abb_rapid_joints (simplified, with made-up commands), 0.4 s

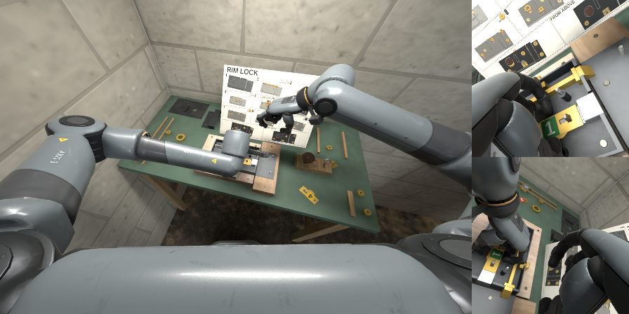R joints 36 73 -36 129 82 -58 -2, 504 -138 1044, 2 1 -100, 51 86 2, 26, tips 17 17 108, 27 75 109, 6 44 75, -13 40 66. L joints 67 40 -91 118 35 -77 97, 467 -25 898, -14 3 -99, -99 9 14, 19, tips 17 -22 108, 26 -71 109, 6 -44 69, -13 -41 62. Torso joints 711. Base. Camera 120 -1 1452, 55 -1 -84, -1 -100 0
T_ROB_R: MoveAbsJ [36.4,73.2,-35.7,128.7,82.1,-58.2,-1.9], v10, fine, tool0;
T_ROB_R: g_MoveTo 25.6;
T_ROB_R: Set_thumb [17.0,17.4,108.1];
T_ROB_R: Set_index [26.5,75.1,109.4];
T_ROB_R: Set_middle [5.6,44.0,74.7];
T_ROB_R: Set_ring [-13.1,40.2,66.3];
T_ROB_L: MoveAbsJ [66.7,40.0,-91.5,117.9,34.9,-76.7,97.5], v10, fine, tool0;
T_ROB_L: g_MoveTo 19.0;
T_ROB_L: Set_thumb [17.5,-21.6,108.0];
T_ROB_L: Set_index [26.1,-70.5,109.3];
T_ROB_L: Set_middle [5.6,-43.7,68.8];
T_ROB_L: Set_ring [-13.3,-40.7,61.7];
Set_torso [710.8];
Set_base [0.0,0.0,0.0];

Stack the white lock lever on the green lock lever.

T_ROB_R: MoveAbsJ [36.4,73.2,-35.7,128.7,82.1,-58.2,-1.8], v10, fine, tool0;
T_ROB_R: Set_thumb [17.2,17.0,108.1];
T_ROB_R: Set_index [26.9,75.1,109.4];
T_ROB_R: Set_middle [5.6,43.5,74.0];
T_ROB_R: Set_ring [-13.3,40.2,65.7];
T_ROB_L: MoveAbsJ [70.3,42.4,-88.2,122.0,40.3,-79.7,96.5], v150, fine, tool0;
T_ROB_L: g_MoveTo 19.1;
T_ROB_L: Set_thumb [17.7,-21.3,108.1];
T_ROB_L: Set_index [26.2,-70.2,109.4];
T_ROB_L: Set_middle [5.6,-43.7,73.1];
T_ROB_L: Set_ring [-13.2,-40.7,65.9];
